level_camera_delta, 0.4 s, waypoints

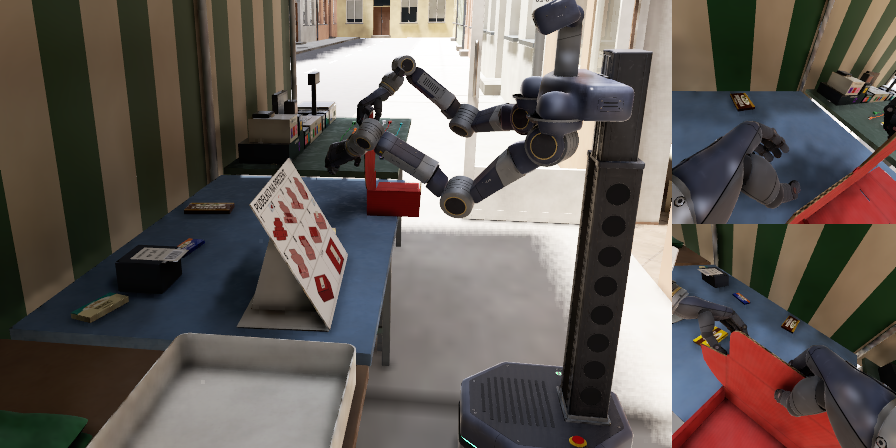R 108 340 2018, 0 97 -26, -100 -1 -4, 0, tips 15 41 124, 21 54 125, 4 52 124, -12 48 121, -28 50 109. L 30 420 1875, 23 65 73, 95 0 -31, 44, tips 15 -18 124, 21 -76 125, 4 -77 125, -12 -77 122, -28 -79 109. Base. Camera 1398, 0 31 95, 100 1 0

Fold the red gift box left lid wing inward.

R500509502500500499500t496527487i498479489m501494497r501495498l500500500 L545502491500500500500t500500500i500499500m500500499l500500500 B500500500
